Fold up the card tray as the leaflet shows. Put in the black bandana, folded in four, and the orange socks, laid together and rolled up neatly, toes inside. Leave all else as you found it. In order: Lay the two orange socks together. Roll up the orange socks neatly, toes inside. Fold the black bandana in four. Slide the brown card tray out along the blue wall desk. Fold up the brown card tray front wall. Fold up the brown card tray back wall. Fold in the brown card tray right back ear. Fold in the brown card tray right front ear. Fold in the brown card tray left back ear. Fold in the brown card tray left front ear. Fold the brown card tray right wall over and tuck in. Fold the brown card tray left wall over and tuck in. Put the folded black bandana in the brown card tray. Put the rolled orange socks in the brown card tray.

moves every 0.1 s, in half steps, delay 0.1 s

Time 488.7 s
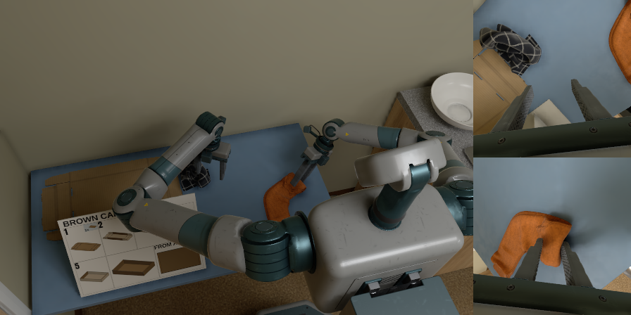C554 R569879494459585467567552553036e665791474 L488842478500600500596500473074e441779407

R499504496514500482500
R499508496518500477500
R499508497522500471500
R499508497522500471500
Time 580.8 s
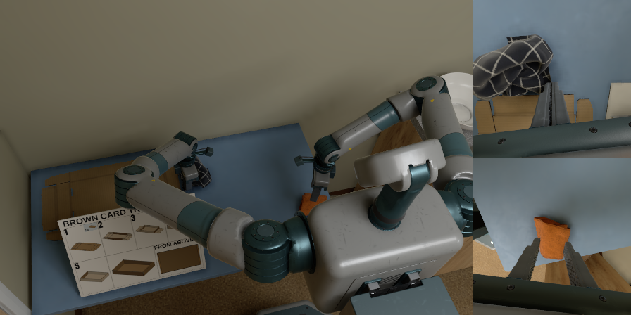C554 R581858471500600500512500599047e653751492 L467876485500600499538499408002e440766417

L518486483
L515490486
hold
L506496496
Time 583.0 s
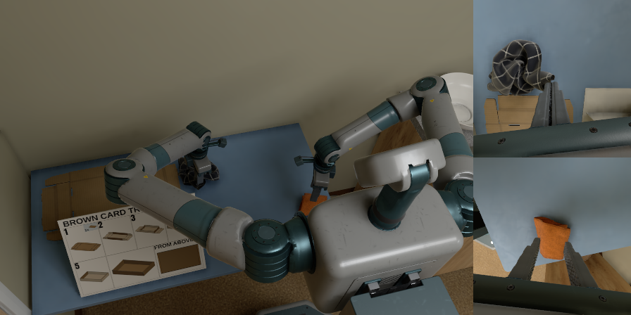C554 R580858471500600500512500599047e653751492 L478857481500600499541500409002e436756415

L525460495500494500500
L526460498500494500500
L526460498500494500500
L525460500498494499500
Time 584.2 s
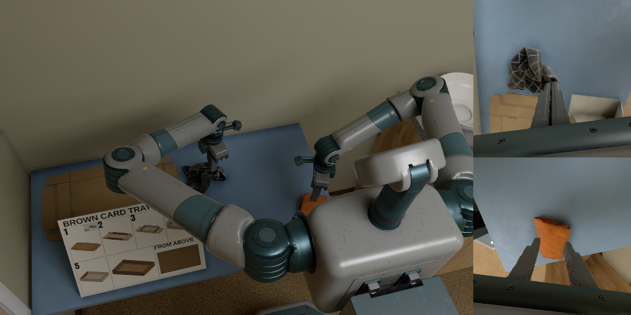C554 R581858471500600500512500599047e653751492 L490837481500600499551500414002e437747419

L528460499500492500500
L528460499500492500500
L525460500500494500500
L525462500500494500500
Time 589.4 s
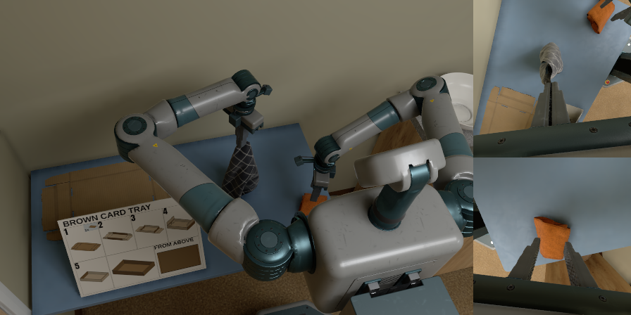C554 R581858471500600500512500599047e653751492 L513802482500600499570499429002e445731431

hold
hold
hold
hold
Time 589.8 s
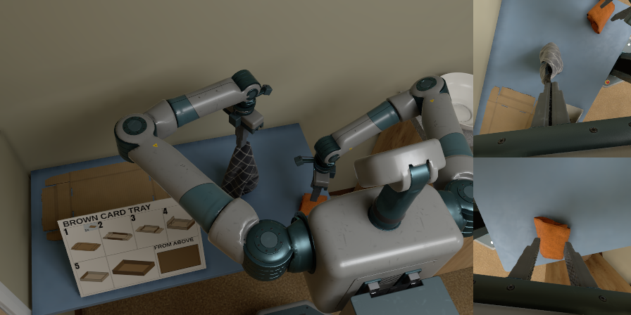C554 R581858471500600500512500599047e653751492 L513802482500600499570499429002e445731431

hold
hold
hold
hold
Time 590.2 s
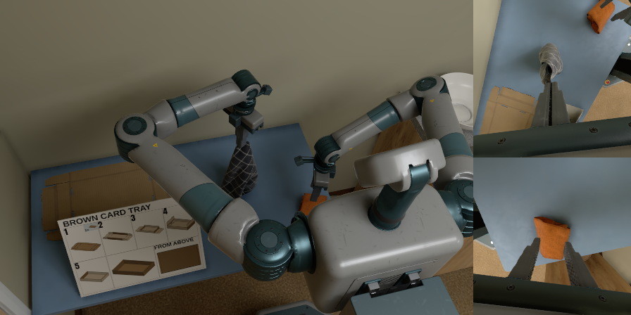C554 R581858471500600500512500599047e653751492 L513802482500600499570499429002e445731431

R500496500499500504514 L501494498499504502500
R497492503499498508500 L501488496500510500500
R493486508498496512500 L501482496500518500500
R490482511499494516500 L503478497500524500500
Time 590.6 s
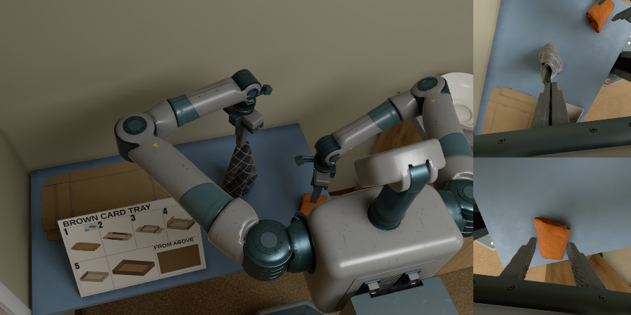C554 R580858471498600500512501599061e654751492 L513801482500600499568499427002e445730431

R489480513498492518500 L501474496500528500500
R489478515497492522500 L502472494500532500500
R487478515496490524500 L502472494500534500500
R487476515496490524500 L504474495500536500500
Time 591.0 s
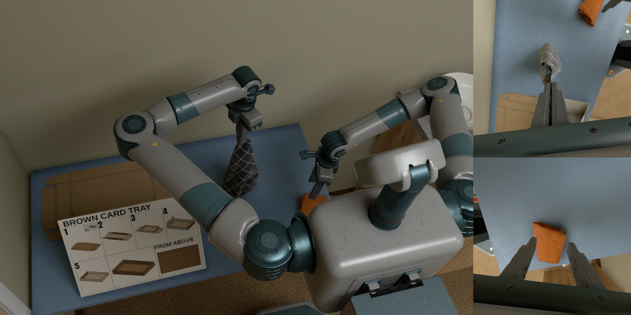C554 R578855474488599498508503600061e661749491 L513797482500600499556499417002e445729431

R487478515496492524500 L503474497500536500500
R485478514497492522500 L501476496500534500500e505484504
R485480514498492525500 L501478496500534500500
R485482514498490525500 L502482494500534500500
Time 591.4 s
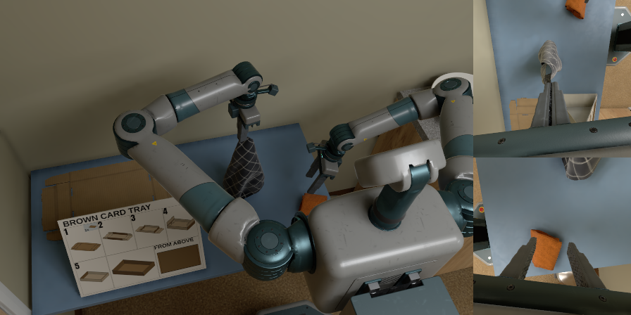C554 R576851477475597495502506600061e669749490 L513793482500600499537499407002e445727431

R487484515496490524500 L502484494500536500500
R487484515497492522500e528498490 L501486496502536501500
R486486512496492524500e527502490 L499488496500536500500
R486488512498492525500e525506489 L499490496500534500500
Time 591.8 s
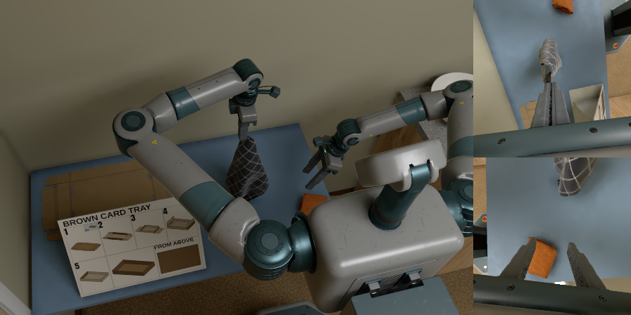C554 R573848480462592491495508600061e675749487 L513790481500600499517499401002e445725431

R486492512498492525500 L501490496500534500500
R486492512498494525500 L501490496500534500500
R486492510498494525500 L501490496500536500500
R486492512498496525500 L501490496500536500500
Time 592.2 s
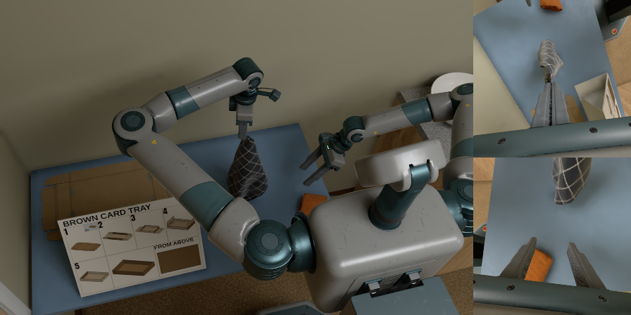C554 R571847482450585487489508599061e680750485 L513789481500600499496499400002e445724431

R486492512498496525500 L501490496500534500500
R486492512500496525500 L501490496500534500500
R484490511500496525500 L501492496500534500500
R486492512500496525500 L501492496500536500500
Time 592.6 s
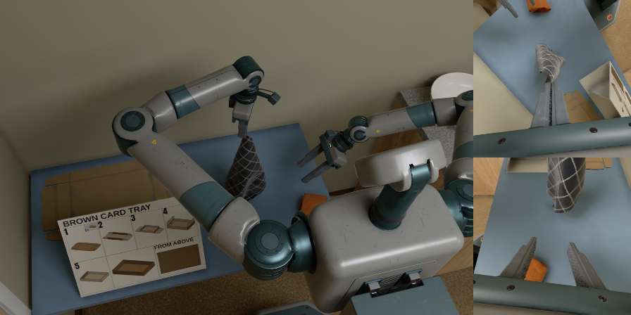C554 R568845485437576484484507599061e686756482 L513787481500600499472499404002e445724431

R484492510498496525500 L501492496500536500500
R484492510500496525500 L499492496501536498500
R484492510500496525500 L499494496501534498500e502496501
R486492510500496525500 L499494496500534500500
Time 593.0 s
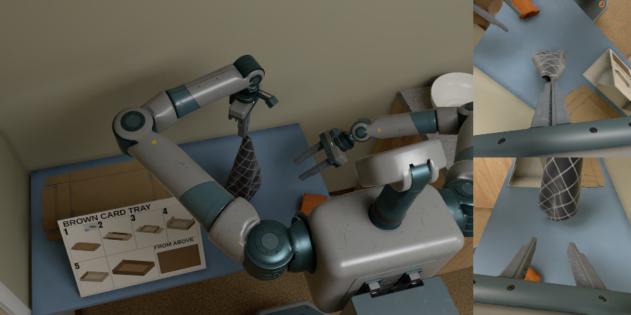C554 R565844487428567482481506598061e688763478 L513786480500600499455499411002e445724431

R486492510498496525500 L501494496500534500500
R486490510498496527500 L501494496500536500500
R486490510499498527500 L501496496500536500500
R484492510499498527500 L501496496500534500500
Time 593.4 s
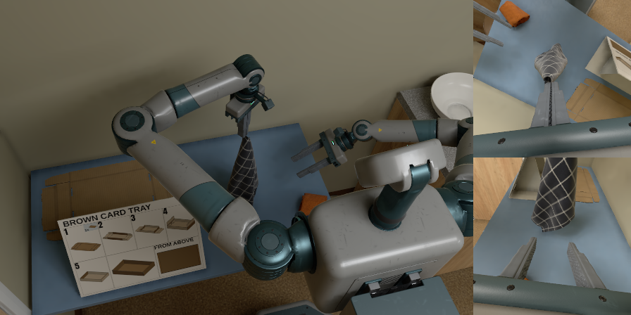C554 R563843489420556479478504597061e691774473 L513786480500600499437499422002e445724430

R485492508501498523500 L501496496500532500500
R487492506499496521500 L499496496500530500500
R490492505501498517500 L499498497500526500500
R492494504499498515500 L499498497500520500500
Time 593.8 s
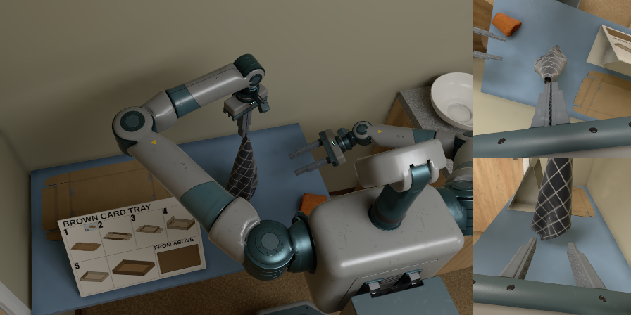C554 R560842491413543478476501597061e690784467 L514785480500600499423499436002e445724431

hold
hold
hold
hold
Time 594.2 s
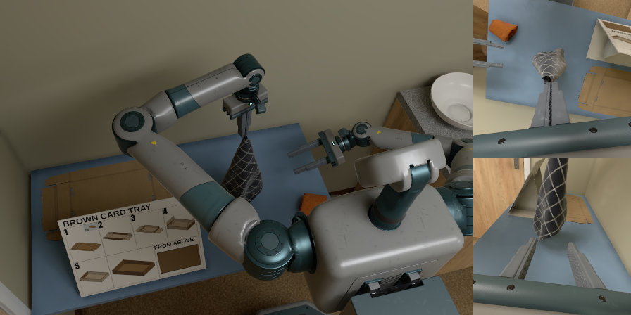C554 R559842491410538476475500597061e689788465 L514785480500600499418499443002e445724431

hold
hold
R499500497 L499500496
L497500495
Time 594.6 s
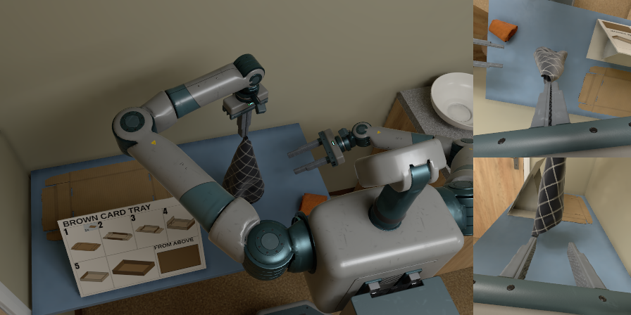C554 R559842491410538477475500597061e689788465 L514785480500600499418499443002e445724431

hold
hold
R499498497
hold
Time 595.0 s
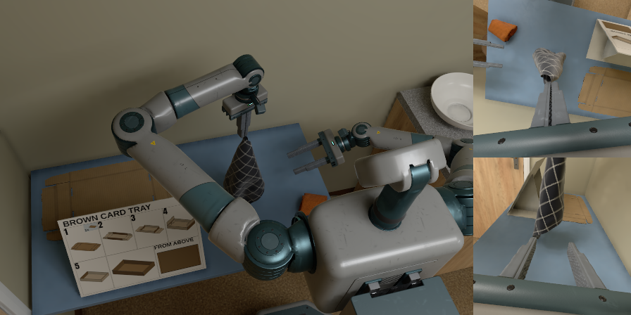C554 R559842491410538477475500597061e689788465 L513786480500600499418499443002e445725430

hold
hold
hold
hold
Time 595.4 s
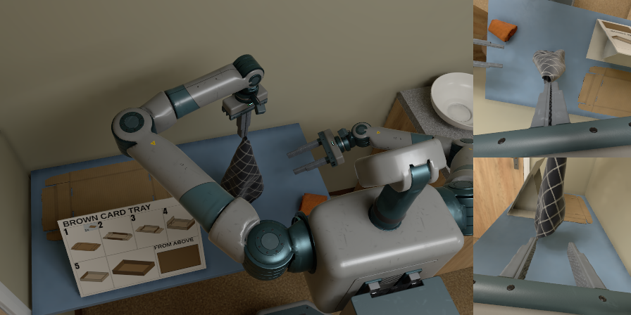C554 R559842491410538477475500597061e689788465 L513786480500600499418499443002e445725430

hold
hold
hold
hold
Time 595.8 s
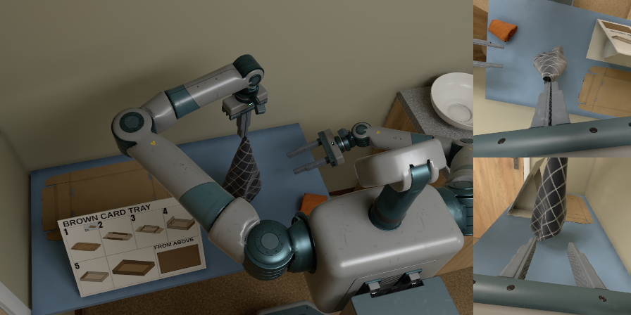C554 R559842491410538477475500597061e689788465 L513786480500600499418499443002e445725430

hold
hold
hold
hold
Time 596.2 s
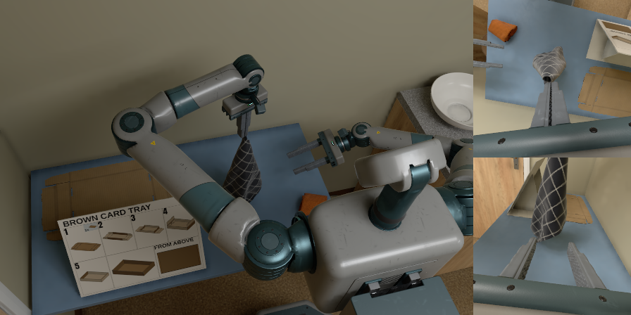C554 R559842491410538477475500597061e689788465 L513786480500600499418499443002e445725430

hold
hold
hold
hold
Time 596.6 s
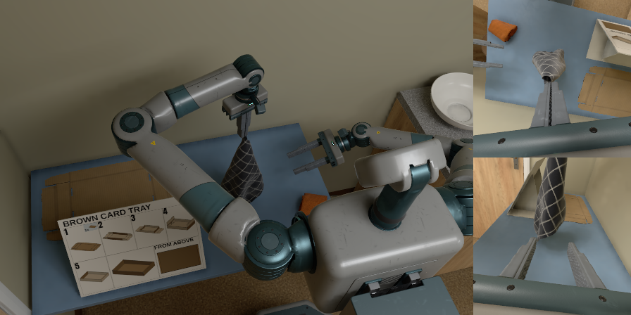C554 R559842491410538477475500597061e689788465 L513786480500600499418499443002e445725430

hold
hold
hold
hold
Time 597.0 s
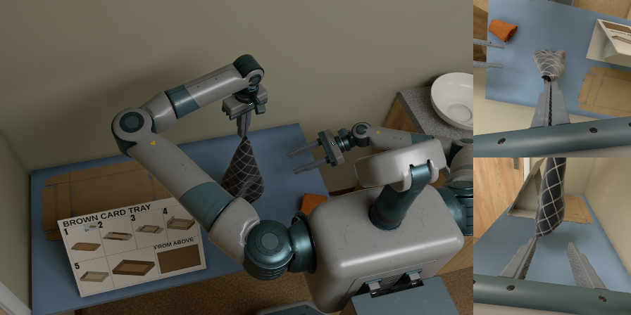C554 R559842491410538477475500597061e689788465 L513786480500600499418499443002e445725430

hold
hold
hold
hold
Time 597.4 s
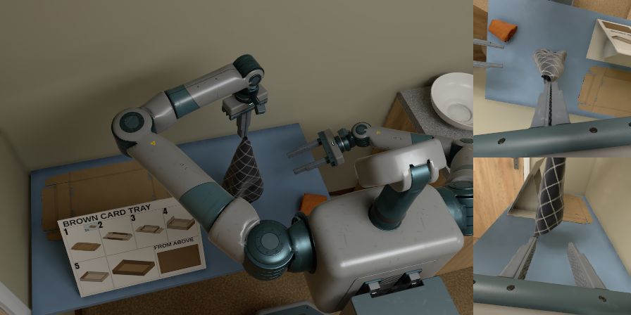C554 R559842491410538477475500597061e689788465 L513786480500600499418499443002e445725430

hold
hold
hold
hold
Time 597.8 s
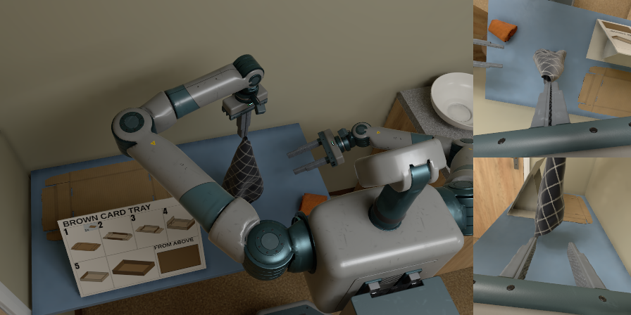C554 R559842491410538477475500597061e689788465 L513786480500600499418499443002e445725430

hold
hold
hold
hold
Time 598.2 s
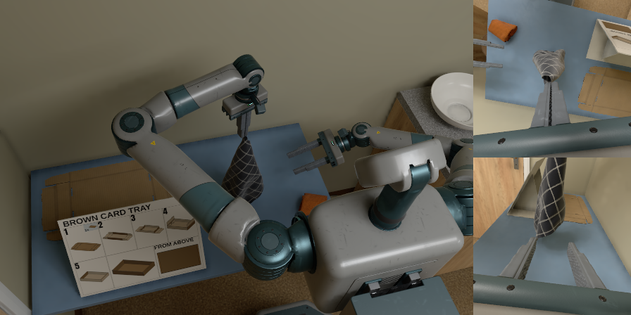C554 R559842491410538477475500597061e689788465 L513786480500600499418499443002e445725430

hold
hold
hold
hold
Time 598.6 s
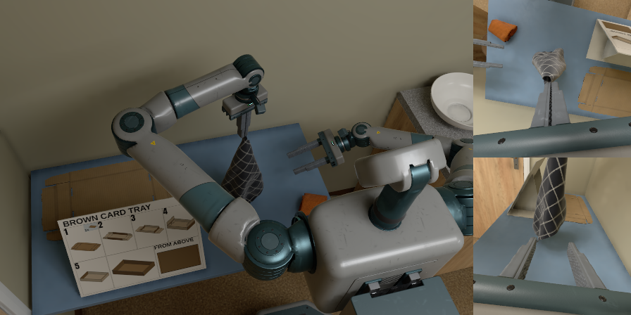C554 R559842491410538477475500597061e689788465 L513786480500600499418499443002e445725430

hold
hold
hold
hold
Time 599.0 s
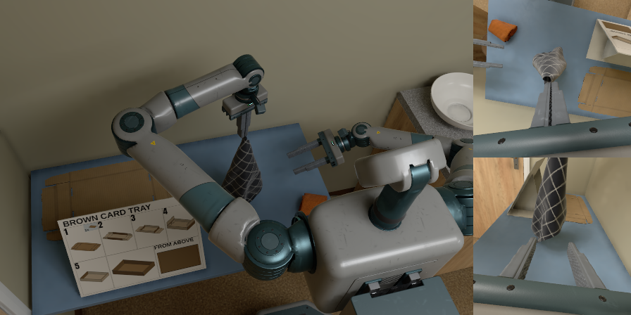C554 R559842491410538477475500597061e689788465 L513786480500600499418499443002e445725430

hold
hold
hold
hold
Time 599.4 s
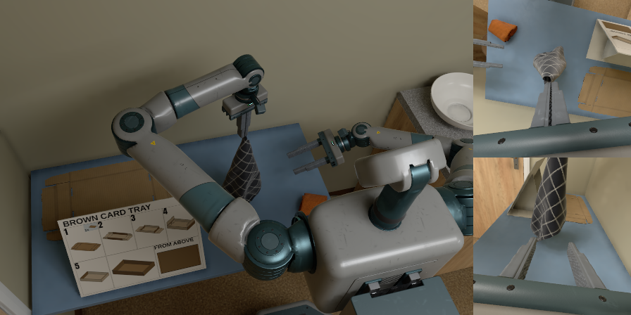C554 R559842491410538477475500597061e689788465 L513786480500600499418499443002e445725430

hold
hold
hold
L501490498
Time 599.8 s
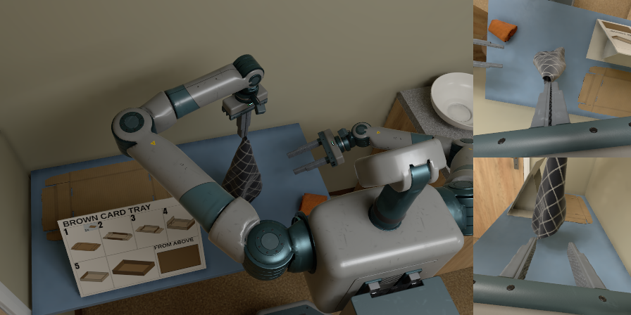C554 R559842491410538477475500597061e689788465 L513786480500600499418499443002e445725430

L501482498
L501470498
L501462498
L501456498
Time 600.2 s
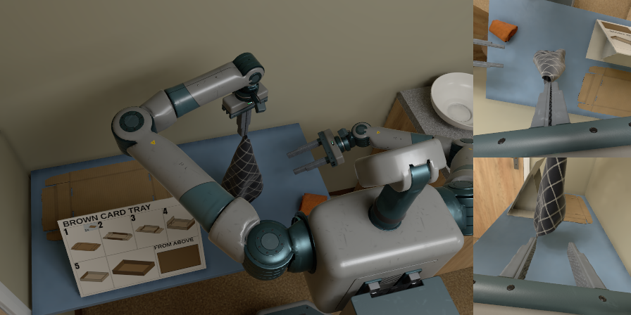C554 R559842491410538477475500597061e689788465 L513783480500600499418499443002e445723430

L501454498
L499454497e503472499
L499454497
L501456496
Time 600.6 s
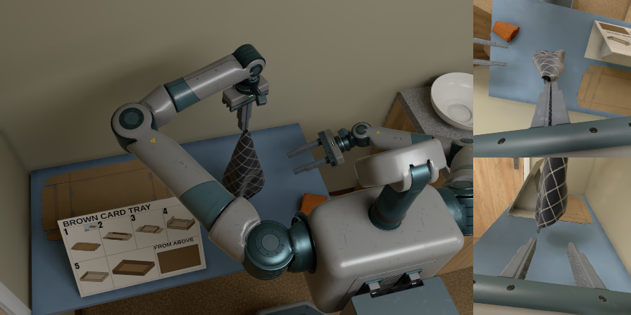C554 R559842491410538477475500597061e689788465 L513776480500600499418499443002e446719430

L501456498
L501462498
L499472497
L501482498
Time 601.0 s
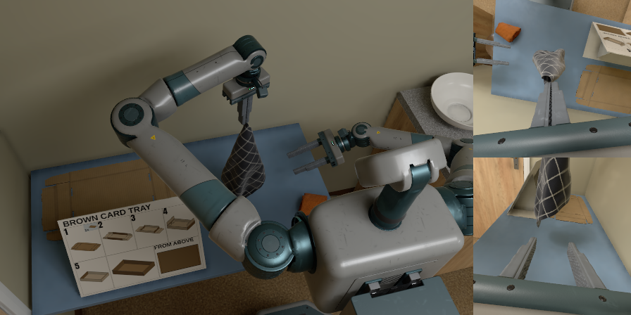C554 R559842491410538477475500597061e689788465 L513768480500600499418499443002e446714430

hold
hold
hold
hold
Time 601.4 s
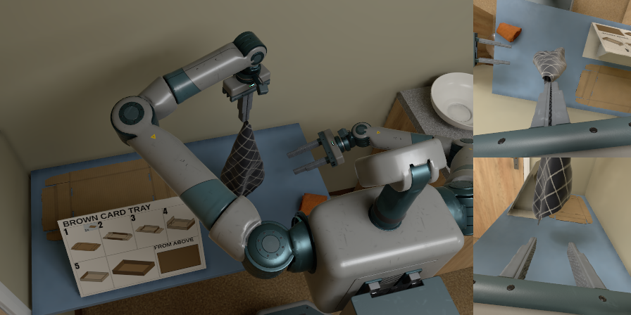C554 R559842491410538477475500597061e689788465 L513767480500600499418499443002e447714430

hold
hold
hold
hold
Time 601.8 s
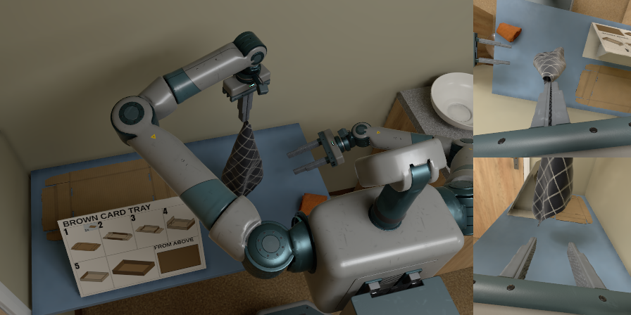C554 R559842491410538477475500597061e689788465 L513767480500600499418499443002e447714430

hold
hold
hold
hold
